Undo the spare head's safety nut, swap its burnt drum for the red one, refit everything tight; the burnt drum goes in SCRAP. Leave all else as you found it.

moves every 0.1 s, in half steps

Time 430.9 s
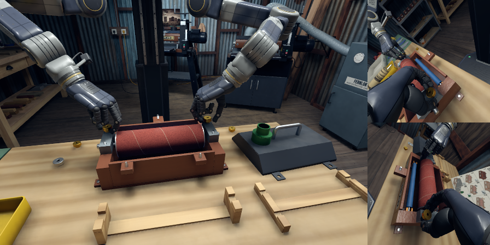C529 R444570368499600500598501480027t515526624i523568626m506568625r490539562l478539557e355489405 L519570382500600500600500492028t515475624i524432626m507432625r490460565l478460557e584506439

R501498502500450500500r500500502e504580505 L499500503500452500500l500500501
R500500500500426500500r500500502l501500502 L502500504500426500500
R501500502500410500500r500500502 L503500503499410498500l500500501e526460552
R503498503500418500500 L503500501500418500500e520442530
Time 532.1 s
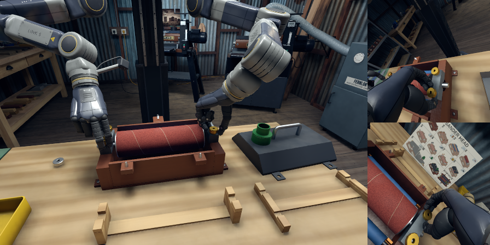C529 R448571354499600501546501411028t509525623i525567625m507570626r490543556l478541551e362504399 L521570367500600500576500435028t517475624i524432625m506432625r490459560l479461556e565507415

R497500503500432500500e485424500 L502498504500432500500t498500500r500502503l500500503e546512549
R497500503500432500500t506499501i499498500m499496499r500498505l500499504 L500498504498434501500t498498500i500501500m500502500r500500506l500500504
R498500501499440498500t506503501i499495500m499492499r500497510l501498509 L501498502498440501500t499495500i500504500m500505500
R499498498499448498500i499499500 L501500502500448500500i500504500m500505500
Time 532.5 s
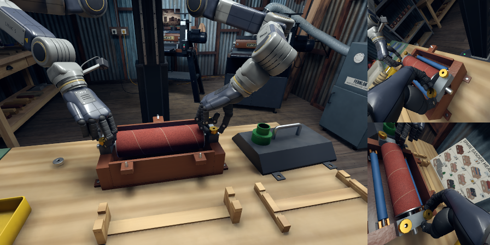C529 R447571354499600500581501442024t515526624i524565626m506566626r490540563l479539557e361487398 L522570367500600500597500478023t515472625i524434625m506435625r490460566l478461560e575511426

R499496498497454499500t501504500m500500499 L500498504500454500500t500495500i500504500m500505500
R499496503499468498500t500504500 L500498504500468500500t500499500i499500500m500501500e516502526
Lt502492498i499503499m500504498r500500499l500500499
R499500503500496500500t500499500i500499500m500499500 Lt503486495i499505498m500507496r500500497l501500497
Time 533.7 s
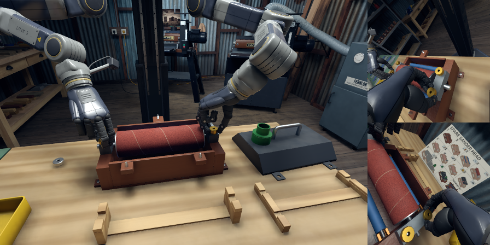C529 R447571353500600500558500418018t508531623i524564626m506564624r490540560l479540554e360497400 L521570367500600500584500446017t520469624i523435625m505439625r491460559l479460553e570509420

R499498503500554500500r500501497l500500498 L498498505499552498500t496484495i499509497
R504498505500554500500t508516495i498490497l500501498 L500498504499552498500
R504496505498552501500t510515496m500493498r500501498l500501498e533540481 L500498504500552500500t491484494m501504498r500499499l500499499e459482462
R502496505498548501500 L502498504500548500500
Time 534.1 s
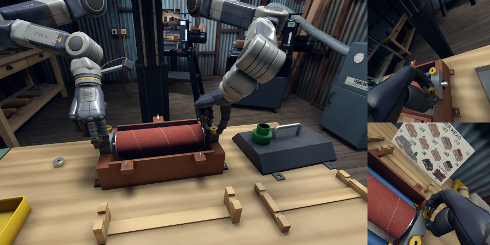C529 R447571353500600500522500402014t506534622i525563625m506563624r490541557l478541552e364508399 L521570366499600499558500418017t521469624i524434625m505441624r490459557l478459552e563506412

R502498505500542500500 L502498504500542500500t488484494i499510497m501503499r500498499l500499499
R505498506500526500500t510513497i497489497r500501499l500501499 L503498507501528497500
R505498506500510500500
Rm500497499r499501499 Lt501486496i499512497
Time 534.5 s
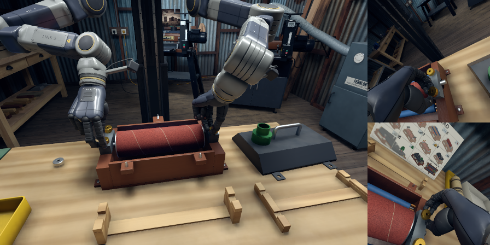C529 R447571353500600499506499400012t506535622i525564626m506560624r490542556l478542551e368513397 L520570366500600500543500410011t508465622i524435625m506443623r490458556l478458551e558505409

Lt506488497i499513496
R507498506 L504498505500500500500
Lt507487497m500501500
Lt507487497
L506500504i497512496
Lt508486496
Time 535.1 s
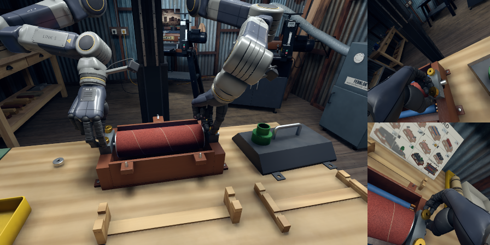C529 R447571353500600499505499400012t506535622i525564626m506560624r490542556l478542551e368513397 L520570366499600500543500410011t510466623i524436625m506444624r490458556l478458551e558505408

L507500506t504493498i499507498
L511500506t499500500i501500500
L511500506499498498500t500501500i501499500m500498500
Lt501503500i500497500m500497500
Lt501503500i500496500m500496500
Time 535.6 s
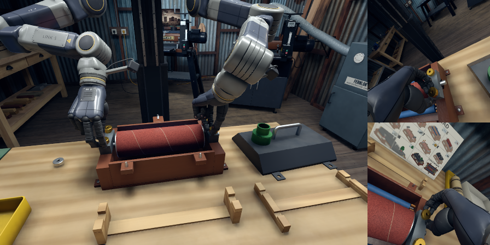C529 R447571353500600499505499400012t506535622i525564626m506560624r490542556l478542551e368513397 L520570367500600500543500410016t508468623i525434625m506441624r490458556l478458551e558505409

Lt503506500i500495500m500492500r500501502l500501501
L506500504t506506501i500499500m500491501r500503503l500500503
Lt506505501i499501500m501491501r500502506l500501503
Lt503502501m501496501r500501504l501502506
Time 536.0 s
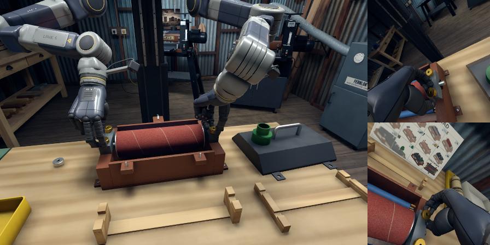C529 R447571353500600499505499400012t506535622i525563626m506560624r490542556l478542551e368513397 L521570367500600500543500410029t514475624i525431625m506432625r490460559l478459553e558505409

Lt501500500m500500501r500500503
L502498504498484501500r500500502l500500503
Ri497488496r500501500 L502498504498456501500m500501500r500500502l500500502
L504500505500432500500r500500502e543514538
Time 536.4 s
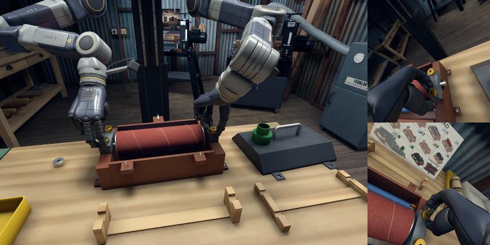C529 R447571353500600499505499400012t506535622i524563626m506560624r490542556l478542551e368513397 L521570367500600499557499418028t514475624i524432625m506432626r490460563l478460558e562506412

L504500505500418500500r500500502
L502498504501416502500t501496500i500505500m500505500r500500502
L501496502499424503500e548518557
L502498504500444500500t500496500i500505500m500505500
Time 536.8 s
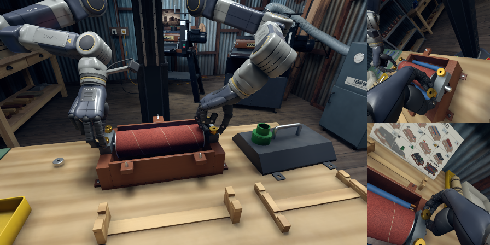C529 R447571353500600499505499400012t506535622i524563625m506560624r490543556l478542551e368513397 L521570367500600500594500465022t515472624i524435625m507436625r490460566l478461559e573510424

L502498504500474500500t500501500m500505500
Lt501497499m500502499
Lt502490498i499504499m499504498r500499498l501500499
L501500502500510500500t502483495i499507497m499506496r500500497l501500497
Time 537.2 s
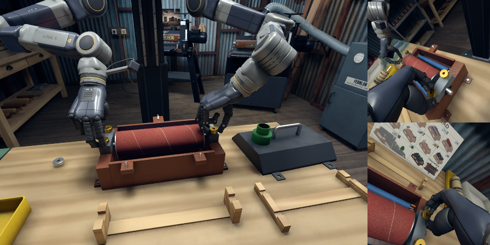C529 R447571353500600499505499400012t506535622i524563625m506560624r490543556l478542551e368513397 L521570367500600500597500476020t515472624i524437626m506437625r490460565l479461559e575511427

L501500502500526500500t502483495i498508497m499507497
L501498502500540500500t502483495i498509497m500508497r500500497
L499498503500548500500r500500497l500500498e468482458
L499498503500552500500l500500498
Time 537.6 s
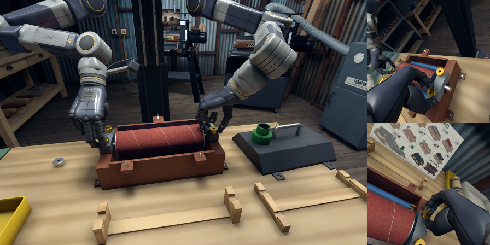C529 R447571353500600499505499400012t506535622i524563625m506560624r490543556l478542551e368513397 L521570367500600500587500451018t518470624i523436625m506439624r490460561l479460556e570509420

L500498504500552500500t497484495m500506498r500500497l500499498
Rt510512497m501498500 L502498504500552500500
L502498505500552500500t493484495m500504498r500499497l500499498
L502500505500552500500e460484465
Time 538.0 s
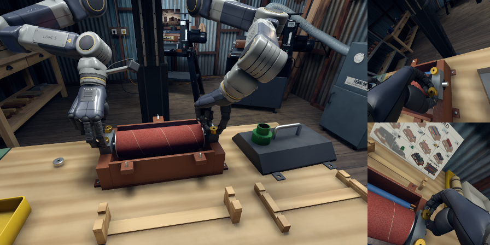C529 R447571353500600499505499400012t506535622i524563625m507561625r490543556l478542551e368513397 L521570366500600500561500421017t519470624i523435625m506441624r490460559l479459553e562507412

L505500506499552498500t494484495i500512497m500502499l500499498
L505498506499548498500m501501500r499499499l500499498
L507498506500542500500i499514496
L509498505500530500500
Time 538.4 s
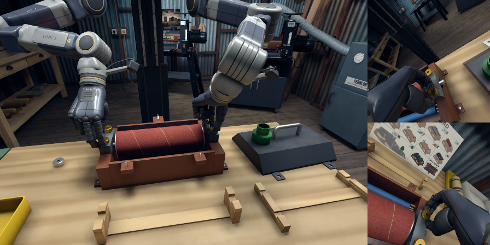C529 R447571353500600499505499400012t506535622i524563625m507561625r490543556l478542551e368513397 L520570366499600500530500405015t513468624i525435626m506442624r490459557l478458551e556504407

L509498505499514498500t500485496r500498499
Lt504487497m500502500
hold
hold
L503500503500500500500
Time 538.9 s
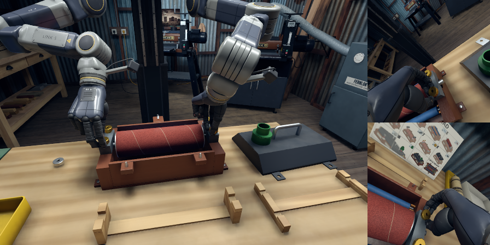C529 R447571353500600499505499400012t506535622i524563625m507561625r490543556l478542551e368513397 L520570367499600500524500403013t511467624i524435626m506443624r490457556l478458551e555504406

Lt505487496i497514496m500501499
hold
hold
L502498504500500500500
hold
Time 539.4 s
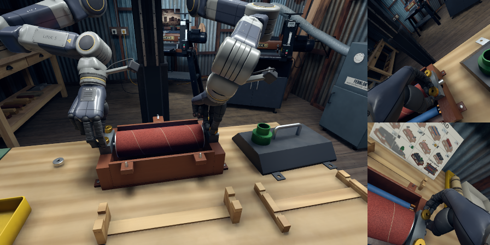C529 R447571353500600499505499400012t506535622i524563625m507561625r490543556l478542551e368513397 L520570367499600500523501403013t512467624i523435626m506443624r490457556l478458551e554504406

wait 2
L504500505t504491497i499511497m499500500
L508500503499498498500t501497499i500503499m499500500
L511500504t500501500i500499500m500499500
L511500504t500502500i500498500m501497500
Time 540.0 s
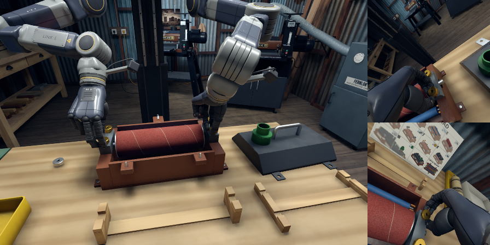C529 R447571353500600499505499400012t506535622i524563625m507561625r490543556l478542551e368513397 L520570367499600500524500403016t511468624i524434626m506442624r490457556l478458551e554504406

Lt501503500i499497500m501496500
Lt501504500i499496500m501494500
Lt503506500i500497499m500491501r500501502l500501501
Lt502504500i501500499m500491501r500502506l501502505
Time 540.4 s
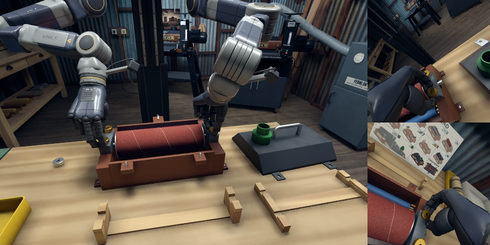C529 R447571353500600499505499400012t506534622i524563625m507561625r490543556l478542551e368513397 L521570367500600500524500403027t513474624i523430626m506434624r490458557l478459551e555504406

Lr500501504l500502504
Lt501500501m500499501r500503504l501501506
L502500504500494500500i500501500r500502504
L502500504500468500500l501500504
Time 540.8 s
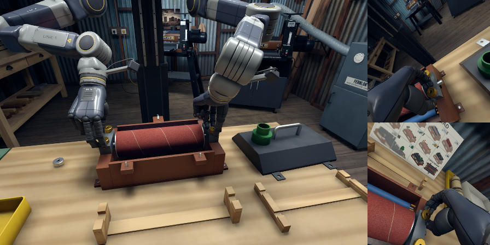C529 R447571353500600499505499400012t506534622i524563625m507561625r490543556l478542551e368513397 L521570367500600500529500404029t515475625i524431625m506431626r490461563l479461558e555504407

L502498504498440501500m500501500l500500502
L503498503498422501500r500499502e550514539
L504498505500416500500t500494500i500505500m500506500
L504498505500420500500
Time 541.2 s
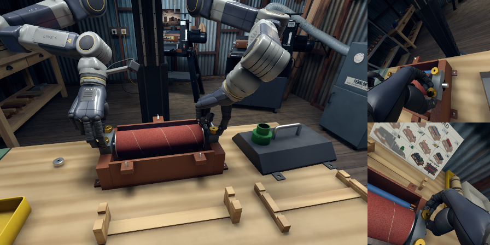C529 R447571353500600499505499400012t506534622i524563625m507561625r490543556l478542551e368513397 L521570367501600500577499436023t515472625i524434625m506434626r490460566l479461559e565508415

L502498504498434501500t500494500i500505500m500506500
L500498504501462502500t501500500i500501500m500506500
Lt502494498i499502499m500502499
Lt503486496i499505498m500504497r500500498l500500498
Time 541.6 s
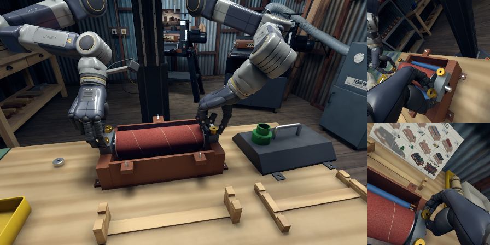C529 R447571353500600499505499400012t506534622i524563625m507561625r490543556l478542551e368513397 L521570367500600500590500456020t513472625i524436625m506438626r490460566l479461559e571512422

L502500504500504500500t504479494i499508498m499506496r500500497
L502498504498520501500t504480494i499508498m499507497l501500497e486488480
Rt511511497m499497498 L500498504498536501500r500500497
L500498504500546500500i498509497r500500497l501499498
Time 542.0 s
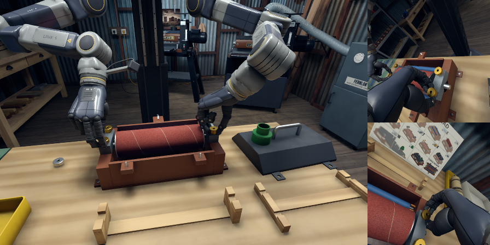C529 R447571353500600499505499400012t506534622i524563625m506560624r490543556l478542551e368513397 L521570366500600500581500441017t515470624i524436625m506439625r490460562l479460556e569510419

L500498504499552498500m500505498l501500498
L500498504499552498500t501482494r500500497l500500498
L502498505500552500500e462480464
L502498505500554500500t496482494m501503499r500499497l500500498
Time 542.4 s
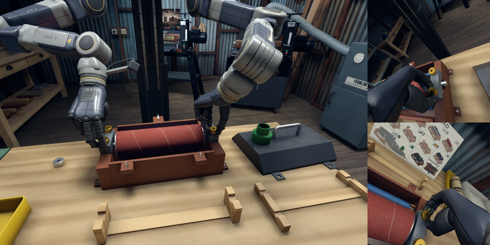C529 R447571353500600499505499400012t506534622i524563625m506560624r490543556l478542551e368513397 L521570366500600499552500415017t520469624i523434625m505441624r490460559l479460554e561507411

L502498505500554500500
L504498505500554500500t493483494i499511497m501502499l500499498
L504498505499552498500
L504498505499546498500t495483495i499512497r499499499
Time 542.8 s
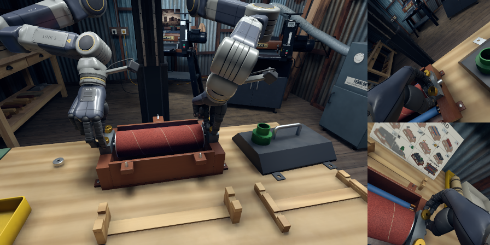C529 R447571353500600499505499400012t506534622i524563625m506560624r490543556l478542551e368513397 L520570366499600499516500401015t515468624i523434626m506442624r490459557l478459552e554505406

L507498506499536498500e480486485
L511498504499520498500t501486496i499514496r500499499l500499499
hold
Rt510511498i498487496m500498500
Lr499499499
L503500503500500500500
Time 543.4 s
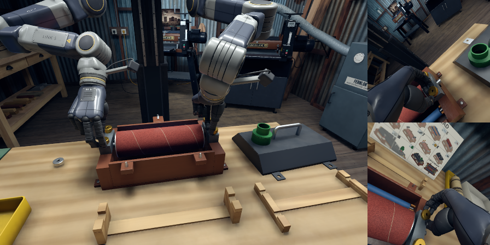C529 R447571353500600499505499400012t506534623i524563626m506560625r490543556l478542551e368513397 L520570367499600500504500400013t512466624i523434626m506442624r490458556l478458551e552503405

hold
hold
L506498504
L502498504500500500500
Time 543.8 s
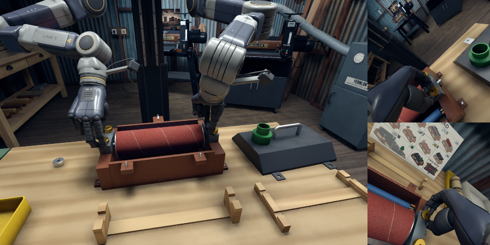C529 R447571353500600499505499400012t506534623i524563626m506560625r490543556l478542551e368513397 L519570367499600500504500400013t513466624i524434626m506443623r489457556l478458551e552503405

hold
Lt502486496m499504499
Lt505489497i498514496
Lt505490497i498513496
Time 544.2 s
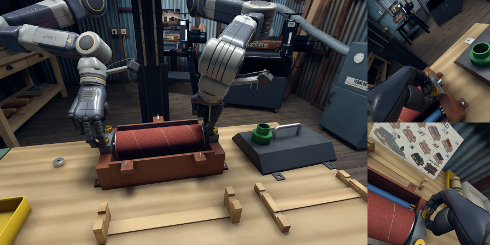C529 R447571353500600499505499400012t506534623i524563626m506560625r490543556l478542551e368513397 L519570367499600500504500400008t510463623i524436626m506446623r489457556l478458551e552503404

L510500502t502496499i499506499m500499500
L515500500499502498500t499500500i500499500m501497501
L515500500498502496500t500502500i500498500m501495501
Lt501503500i500497500m501495501
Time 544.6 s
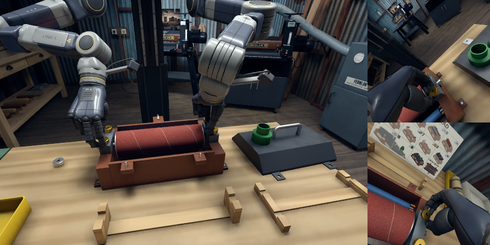C529 R447571353500600499505499400012t506534623i524563626m506560625r490543556l478542551e368513397 L520570367499600500502500400012t508465623i524432626m506443623r489457556l478458551e551503404

Lt502504500i500497499m500494500
Lt504508500i500496499m500490501r500501502l500501501
Lt505508501m500488502r500502506l501502505
L506498504i500501500m500490502r500501505l500501504
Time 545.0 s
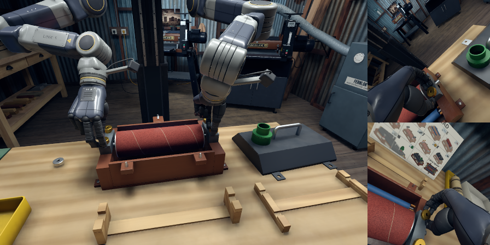C529 R447571353500600499505499400012t506534623i524563626m506560625r490543556l478542551e368513397 L521571367500600500503500400028t513473624i524428625m506432624r490459559l478460554e552503404

Li500503500m500496501r501502504l501502504
L502498504498498501500m500501500r500501505l501502503
L502498504500478500500t501500500m500502500l501501503
L502498504500450500500r500499503
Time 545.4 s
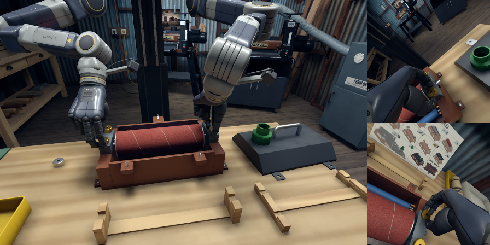C529 R447571353500600499505499400012t506534623i524563626m506560625r490543556l478542551e368513397 L521570367500600500515500401029t514475624i524432625m506431625r490460565l479461558e553504405

L503500503500428500500l500500501e533518525
L504500505498416501500i500501500r500500501l500500501
L504498505498418501500t500496500i500504500m500504500r500500501e552520542
L502498505501426502500i500504500
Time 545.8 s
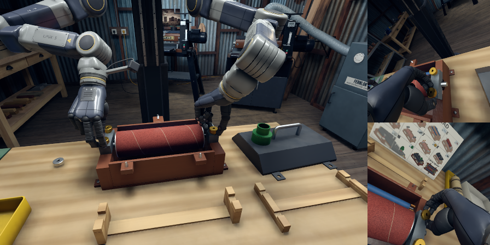C529 R447571353500600499505499400012t506534623i524563626m506560625r490543556l478542551e368513397 L521570367501600500568499427025t515473624i524434625m506433625r490460566l478461559e563508413

L502498504501450502500i500504500m500504500
Lt500501500i500505500m500504500
Li499500500m500504500
Li500499500m500504500
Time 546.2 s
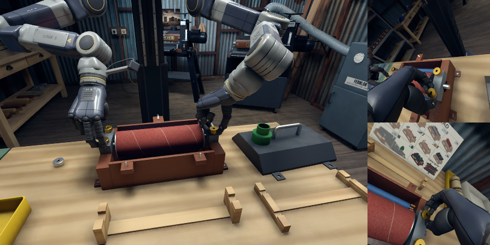C529 R447571353500600499505499400012t506534623i524563626m506560625r490543556l478542551e368513397 L521570367500600500579500438022t514473624i524436626m506438625r490460566l478461559e567510417

L501500502500512500500m500504500e490490487
L503500503500530500500t501496499i500504499m500501499
L503498503498542501500t501492499i499506499m500502499r500500497l501499498
L501498502500548500500
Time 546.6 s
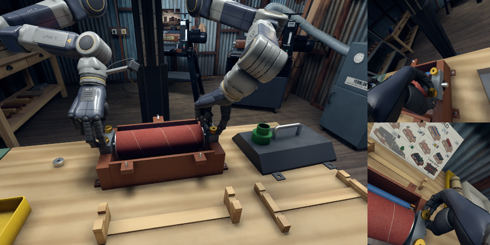C529 R447571353500600499505499400012t506534623i524563626m506560625r490543556l478542551e368513397 L521570367499600500562500421020t516471624i524436626m506438625r490460565l479461558e563508414

L501498502499552498500t500492498i499506498m500503498r500500497l501499497
L502500504499552498500t499491497i499508498m500504498r500500497e462482469
L502500504500552500500t498489497i499509497m500504498r500500497l500500498
L503498503500552500500t498488497i499510498m500504499r500500497l500500498
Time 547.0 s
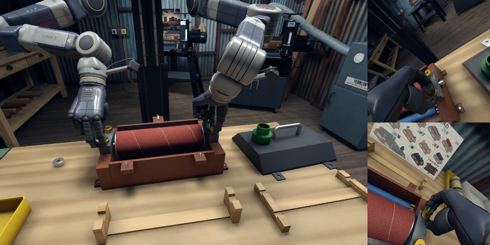C529 R447571353500600499505499400012t506534623i524563626m506560625r490543556l478542551e368513397 L520570367500600500526500404017t516470624i524435626m506441624r490460561l479460555e556505407

L505498502500550500500t499487496i499511497r500500497l500500498
L506498504499550498500t498487496i499512496l500499498e475484483
L506500504499548498500i498514496r500499497l500499498
L508498503499540498500t498486496i498516495m500503499l500499498
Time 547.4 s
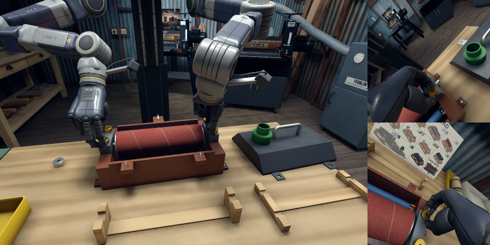C529 R447571353500600499505499400012t506534623i524563626m506560625r490543556l478542551e368513397 L520570367500600500490500400015t515468623i524434626m506443623r490459558l479459553e551503404

L509498500498526501500t500487496
Lr499499499l500499499
L509498500499502498500
Rt509511497i497487495m501499499
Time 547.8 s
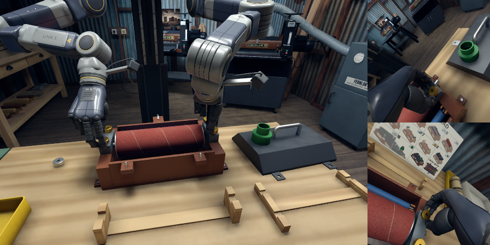C529 R447571353500600499505499400012t506534623i524563626m506560625r490543556l478542551e368513396 L520570367499600500482500402014t516468623i525434626m505444624r490458557l478458551e550502403

R503498503500500500500 L503500503500500500500m501500500r500498499
hold
hold
hold
hold
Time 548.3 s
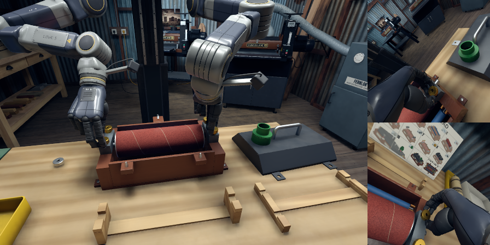C529 R447571353500600499505499400013t506534623i524563625m507560624r490543556l478542551e368513397 L520570367499600501482501402014t516468623i525434626m506444623r490457556l478458551e549502403

R502498504500500500500 L502500504500500500500t498487496m500499500
hold
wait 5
R501498502 Li497517495m500498501
R502498504t506508498i498491497 Lt498491498i498512497m500499501
